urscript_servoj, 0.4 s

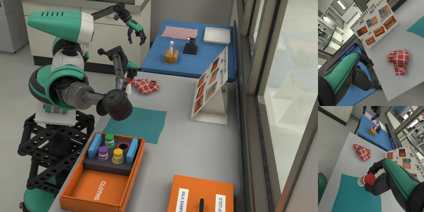R joints 115 53 -75 141 89 -72 45, 343 -24 191, 1 1 -100, 66 75 1, 30, tips 15 22 124, 23 67 125, 7 68 126, -10 43 56, -22 42 51. L joints 116 94 -75 117 103 -79 1, 440 351 237, 1 -1 -100, -90 43 -1, 46, tips 15 -16 124, 24 -77 125, 6 -77 125, -10 -41 66, -21 -39 60. Torso joints 177. Base. Camera 188 -1489 1014, 18 81 -55, 98 -19 4
servoj([1.9996, 0.9218, -1.3076, 2.4602, 1.5463, -1.2495, 0.7827]) # right
rq_move(174) # right
set_thumb([0.015, 0.022, 0.124]) # right
set_index([0.023, 0.067, 0.125]) # right
set_middle([0.007, 0.068, 0.126]) # right
set_ring([-0.010, 0.043, 0.056]) # right
set_little([-0.022, 0.042, 0.051]) # right
servoj([2.0284, 1.6396, -1.3020, 2.0487, 1.7954, -1.3717, 0.0221]) # left
rq_move(133) # left
set_thumb([0.015, -0.016, 0.124]) # left
set_index([0.024, -0.077, 0.125]) # left
set_middle([0.006, -0.077, 0.125]) # left
set_ring([-0.010, -0.041, 0.066]) # left
set_little([-0.021, -0.039, 0.060]) # left
set_torso([0.177])
set_base([0.000, 0.000, 0.0000])

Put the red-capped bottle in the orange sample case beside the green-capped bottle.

servoj([1.8791, 1.3860, -1.1824, 2.5085, 1.9171, -1.1853, 0.1173]) # right
rq_move(213) # right
set_thumb([0.017, 0.045, 0.118]) # right
set_index([0.022, 0.056, 0.122]) # right
set_middle([0.006, 0.056, 0.121]) # right
set_ring([-0.011, 0.043, 0.055]) # right
set_little([-0.021, 0.041, 0.051]) # right
servoj([2.0273, 1.6407, -1.3031, 2.0507, 1.7938, -1.3707, 0.0224]) # left
rq_move(132) # left
set_little([-0.021, -0.039, 0.059]) # left
set_torso([0.178])
set_base([0.000, 0.000, 0.0004])
